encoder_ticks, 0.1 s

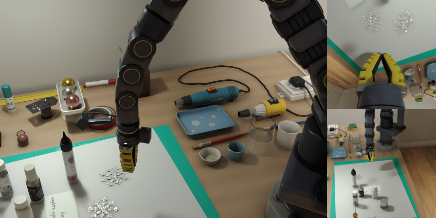R joints -24 13 7 27 -18 11 16, 366 136 876, 1 1 -100, 26 -97 -1, 0. Camera 35 642 1440, 36 -73 -58, -89 -45 0
1771,2196,2122,2357,1838,2171,2235,0

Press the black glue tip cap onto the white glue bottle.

1749,2202,2148,2313,1837,2221,2191,0
